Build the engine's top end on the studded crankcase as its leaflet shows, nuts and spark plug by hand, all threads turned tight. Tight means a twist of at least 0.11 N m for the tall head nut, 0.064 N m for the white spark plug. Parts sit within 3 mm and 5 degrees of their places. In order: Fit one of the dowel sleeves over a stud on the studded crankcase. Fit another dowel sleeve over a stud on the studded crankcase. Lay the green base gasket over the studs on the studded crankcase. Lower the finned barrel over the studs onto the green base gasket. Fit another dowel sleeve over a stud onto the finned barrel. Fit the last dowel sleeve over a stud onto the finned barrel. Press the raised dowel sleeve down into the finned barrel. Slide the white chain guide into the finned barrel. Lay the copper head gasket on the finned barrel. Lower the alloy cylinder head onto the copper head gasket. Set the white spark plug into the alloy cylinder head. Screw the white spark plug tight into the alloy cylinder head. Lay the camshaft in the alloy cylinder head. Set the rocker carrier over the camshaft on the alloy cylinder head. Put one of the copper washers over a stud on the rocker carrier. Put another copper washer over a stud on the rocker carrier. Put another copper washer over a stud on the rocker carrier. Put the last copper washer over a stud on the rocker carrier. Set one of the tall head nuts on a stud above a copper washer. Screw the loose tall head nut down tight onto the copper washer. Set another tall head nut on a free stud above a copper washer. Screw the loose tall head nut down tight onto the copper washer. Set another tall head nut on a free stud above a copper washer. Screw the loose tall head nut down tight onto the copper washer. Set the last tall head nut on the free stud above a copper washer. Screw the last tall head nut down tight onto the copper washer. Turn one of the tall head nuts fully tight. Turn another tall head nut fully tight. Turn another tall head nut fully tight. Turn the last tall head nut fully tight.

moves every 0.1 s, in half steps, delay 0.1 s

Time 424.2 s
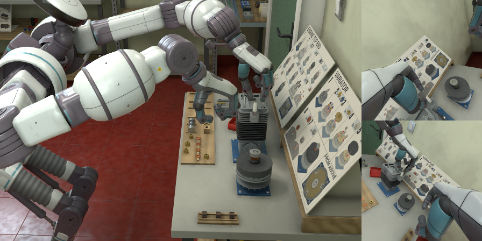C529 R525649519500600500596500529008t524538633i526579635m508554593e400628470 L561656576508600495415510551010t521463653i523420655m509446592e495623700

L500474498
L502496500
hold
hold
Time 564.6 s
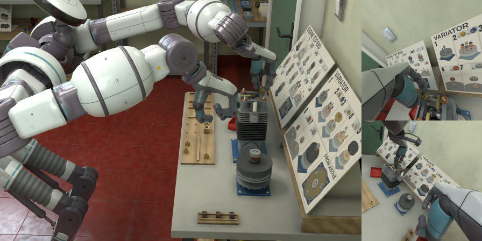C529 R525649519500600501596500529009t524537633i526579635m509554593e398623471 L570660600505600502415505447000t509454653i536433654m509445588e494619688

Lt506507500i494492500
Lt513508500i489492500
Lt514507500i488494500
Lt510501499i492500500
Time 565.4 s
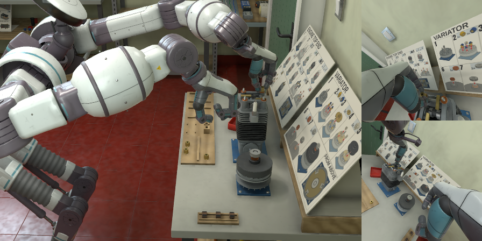C529 R525649519500600501596500529009t524537633i526579635m509554593e398623471 L570661600505600502415505447003t523459652i524427654m509445588e494619688

Lt498491498i502509498
Lt497490498i503509498
Lt497489498i505509497
Lt496488498i505510497
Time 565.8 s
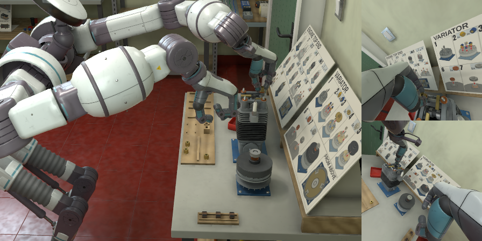C529 R525649519500600501596500529009t524537633i526579635m509554593e398623471 L570660600505600502415505447002t521459653i525428654m509445588e494619688

Lt497487498i504510497
Lt498487498i503510498
Lt500487498i502510498
Lt497495499i503502500
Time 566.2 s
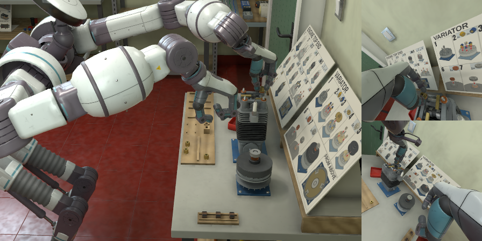C529 R525649519500600501596500529009t524537633i526579635m509554593e398623471 L570660600505600502415505447000t513456653i532431654m509445588e494619688

Lt496498499i503500499
Lt495500499i504498499
Lt498502500i503496500
Lt504506500i498493501
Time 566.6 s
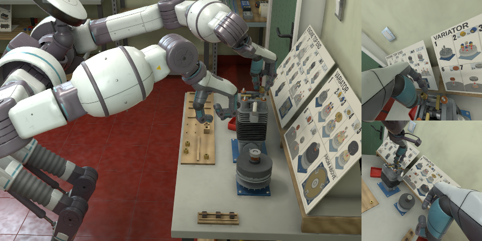C529 R525649519500600501596500529009t524537633i526579635m509554593e398623471 L570661600505600502415505447000t508453653i537433654m509445588e494619688

Lt511508500i491492500
Lt514507500i487494500
Lt511503500i489498500
Lt507497499i495503499
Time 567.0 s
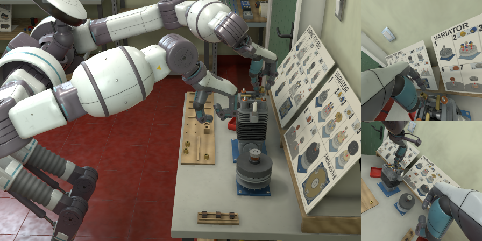C529 R525649519500600501596500529009t524537633i526579635m509554593e398623471 L570660600505600502415505447006t517461653i529424654m509445588e494619688

Lt503491498i500509498
Lt501489498i501511498
Lt499490498
Lt498491498i502509498
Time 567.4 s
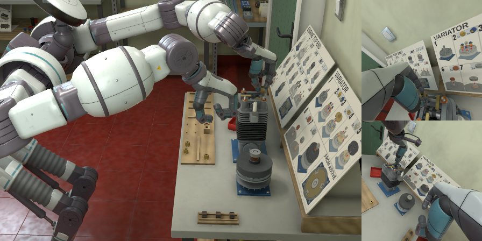C529 R525649519500600501596500529009t524537633i526579635m509554593e398623471 L570660600505600502415505447002t523459653i524427654m509445588e494619688

Lt497490497i503509497
Lt497489497i504509497
Lt497489498i505509497
Lt497488498i504510498
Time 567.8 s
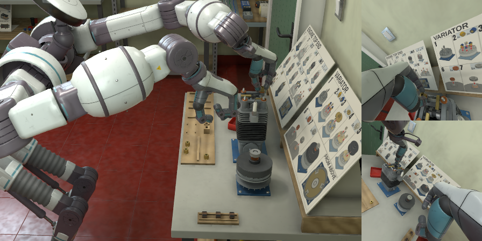C529 R525649519500600501596500529009t524537633i526579635m509554593e398623471 L570660600505600502415505447001t519458652i527429654m509445588e494619688

Lt497487498i503510498
Lt499487498i502510498
Lt500487498i501510497
Lt497497500i503501500
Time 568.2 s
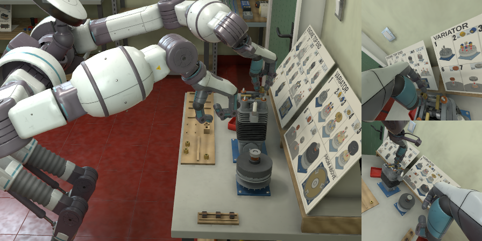C529 R525649519500600501596500529009t524537633i526579635m509554593e398623471 L570660600505600502415505447000t512455653i534433654m509445588e494619688

Lt495499500i504498500
Lt496501500i504497500
L500502500t501504500i500494500
Lt508508500i493492500
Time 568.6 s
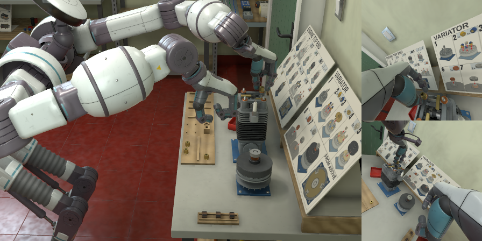C529 R525649519500600501596500529009t524537633i526579635m509554593e398623471 L570661600505600502415505447000t507454653i538432654m509445588e494619688

Lt514508499i488492500
Lt513506499i488495500
Lt508500499i493501499
Lt504493499i498507499
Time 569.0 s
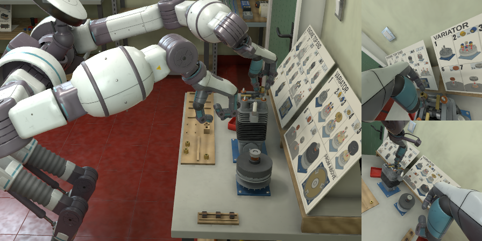C529 R525649519500600501596500529009t524537633i526579635m509554593e398623471 L570661600505600502415505447007t520462652i527423654m509445588e494619688

Lt502489498i501511498
Lt499490498i501510498
hold
Lt498491498i503509498
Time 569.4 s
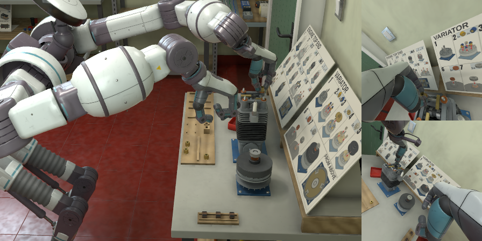C529 R525649519500600501596500529009t524537633i526579635m509554593e398623471 L570661600505600502415505447002t522459652i524428654m509445588e494619688

Lt498490498i504509498
Lt497489498i505509497
Lt497488498i504510497
Lt497487498i503510497
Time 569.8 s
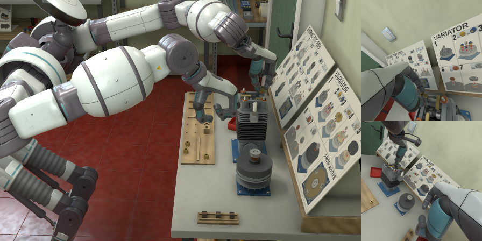C529 R525649519500600501596500529009t524537633i526579635m509554593e398623471 L570660600505600502415505447000t519458653i528429654m509445588e494619688

Lt498487498i502510498
Lt500487498i502510498
Lt497496500i503503500
Lt495499499i504500499
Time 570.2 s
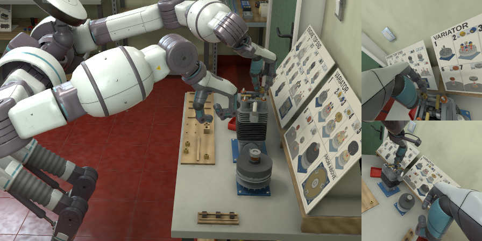C529 R525648519500600501596500529009t524537633i526579635m509554593e398623471 L570660600505600502415505447000t511454653i534433655m509445588e494619688

Lt495500499i504498499
Lt499503500i502496500
Lt505507500i496493500
L500500500t512508500i490492500
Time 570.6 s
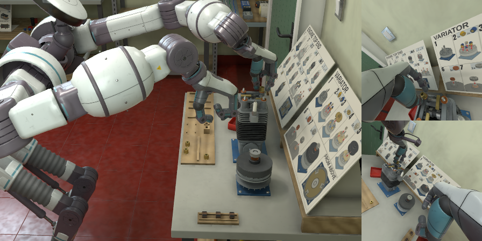C529 R525649519499600501596500529009t524537633i526579635m509554593e398623471 L570661600505600502415505447000t507454652i538431654m509445588e494619688

Lt514507500i487494500
Lt511502499i491498500
Lt506496499i496504499
Lt502490498i500510498
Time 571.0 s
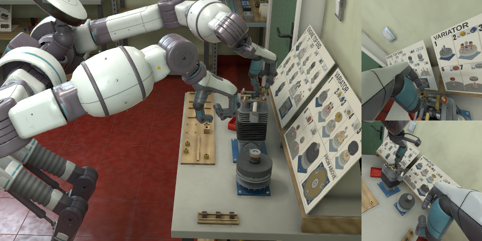C529 R525649519500600501596500529009t524537633i526579635m509554593e398623471 L570661600505600502415505447007t522462653i525423654m509445588e494619688

Lt501489498i501511498
Lt498490498
Li502509498
Lt497490498i503509498
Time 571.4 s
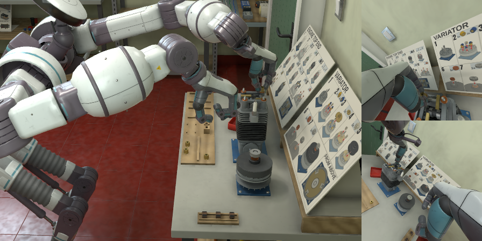C529 R525649519500600501596500529009t524537633i526579635m509554593e398623471 L570661600505600502415505447002t523459652i524428654m509445588e494619688

Lt497489498i504509498
Lt497488498i505509497
Lt497487498i505510497
Lt497487497i503510497
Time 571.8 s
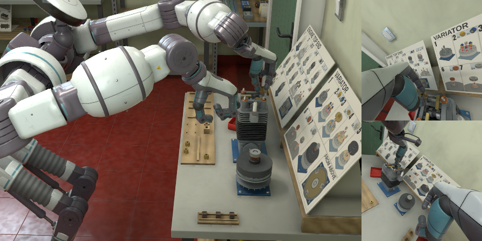C529 R525649519500600501596500529009t524537633i526579635m509554593e398623471 L570660600505600502415505447000t517457653i530430654m509445588e494619688

Lt499487498i502510498
Lt501488498i500510498
Lt496497500i503500500
Lt495500499i505498499
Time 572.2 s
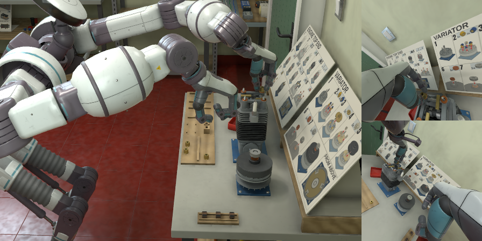C529 R525649519500600501596500529009t524537633i526579635m509554593e398623471 L570660600505600502415505447000t511454653i534433654m509445588e494619688

Lt497502499i504496499
Lt502505499i498494500
Lt509508500i491492501
Lt513508500i487493500
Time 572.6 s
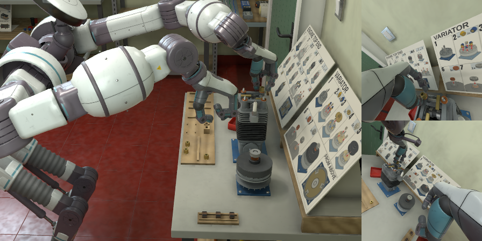C529 R525649519499600501596500529009t524537633i526579635m509554593e398623471 L570661600505600502415505447000t508455652i538430654m509445588e494619688

Lt512504500i489497500
Lt508498499i495502499
Lt504492499i499508499
Lt502489498i501511498
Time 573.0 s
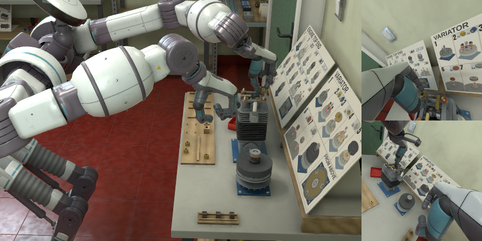C529 R525649519500600501596500529009t524537633i526579635m509554593e398623471 L570661600505600502415505447006t522461652i524424654m509445588e494619688

Lt499490498i501509498
hold
Lt498491498i502508498
hold
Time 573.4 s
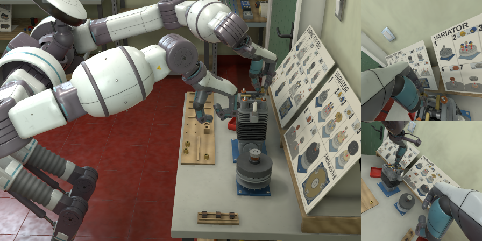C529 R525649519500600501596500529009t524537633i526579635m509554593e398623471 L570661600505600502415505447002t522459652i524428654m509445588e494619688

Lt498490498i503509498
Lt498490498
Lt498489498i504509497
hold
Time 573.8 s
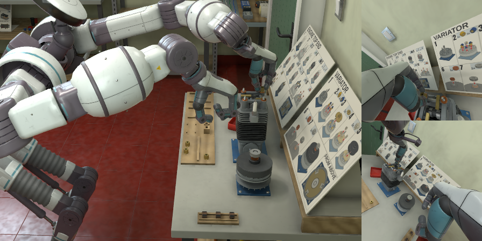C529 R525649519500600501596500529009t524537633i526579635m509554593e398623471 L570661600505600502415505447001t520458653i527428655m509445588e494619688

Lt499489497i502509497
Lt497499499i501500500
Lt496502499i502497500
Lt497503500i503496500
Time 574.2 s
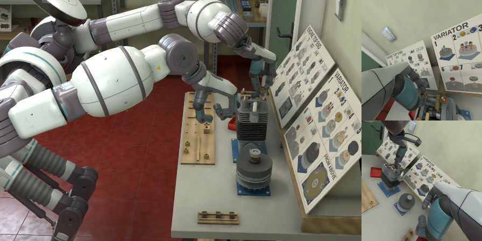C529 R525649519500600501596500529009t524537633i526579635m509554593e398623471 L570661600505600502415505447000t517458653i530429654m509445588e494619688

Lt500503500i501496500
Lt504503500i496496500
Lt507503500i493497500
Lt508502500i493498500
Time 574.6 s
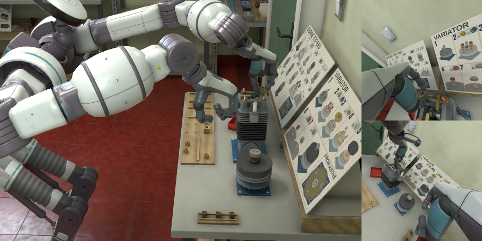C529 R525649519500600501596500529009t524537633i526579635m509554593e398623471 L570661600505600502415505447007t517462653i529424654m509445588e494619688

Lt505498500i496502500
Lt503493499i499506499
Lt501489498i501511498
Lt499489498i501511498
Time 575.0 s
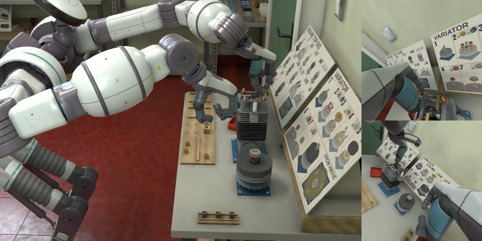C529 R525649519500600501596500529009t524537633i526579635m509554593e398623471 L570661600505600502415505447006t523461653i524425654m509445588e494619688

Li501509498
hold
hold
Li502508497
Lt499490497
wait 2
Li502508497
Lt499499500i501500500
Lt499501500i501497500
Lt499503499i501495500
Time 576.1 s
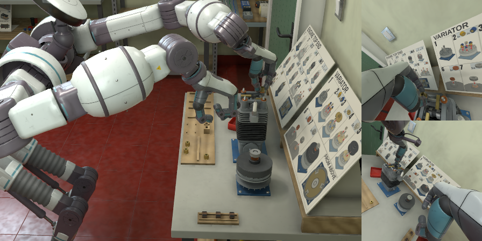C529 R525649519500600501596500529009t524537633i526579635m509554593e398623471 L570661600505600502415505447003t520460653i526427654m509445588e494619688

hold
Lt501502499i499497500
Lt503501500i498499500
Li497499500
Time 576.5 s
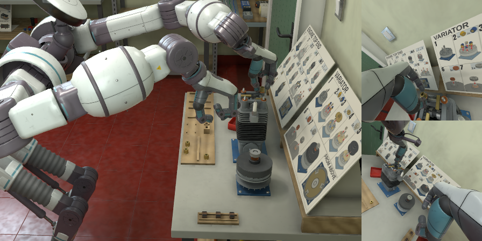C529 R525649519500600501596500529009t524537633i526579635m509554593e398623471 L570661600505600502415505447008t520462652i526423654m509445588e494619688

Lt503499500i498501500
Lt502495500i500505500
Lt501491499i501510499
Lt501488498i501511498
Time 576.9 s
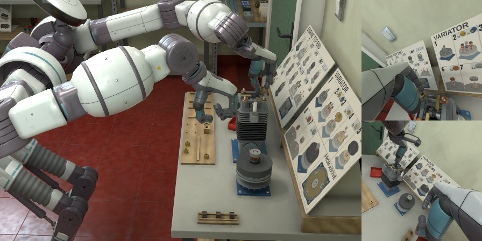C529 R525649519500600501596500529009t524537633i526579635m509554593e398623471 L570661600505600502415505447005t523461652i524425654m509445588e494619688

Lt499490498i501509498
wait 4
Lt499490497
hold
Li502508497
hold
Lt501500500i500499500
Lt500503500i500495500
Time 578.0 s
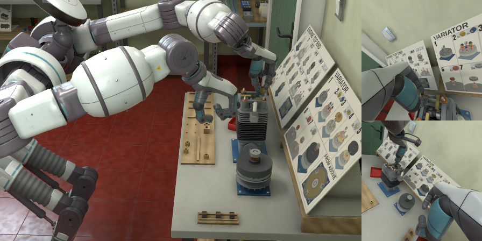C529 R525649519500600501596500529009t524537633i526579635m509554593e398623471 L570661600505600502415505447002t521459653i525428654m509445588e494619688

Lt500503500
hold
Lt501501500i499498500
Lt502501500
hold
